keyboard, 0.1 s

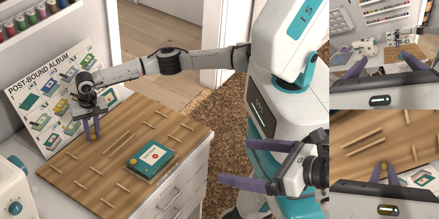R -280 1242 1250, 0 100 1, -93 0 -38, 24. L 162 798 720, -78 37 50, 56 6 83, 128. Base. Camera 1279, -1 66 75, 100 1 0

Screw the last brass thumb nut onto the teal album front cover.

R> r6 x11
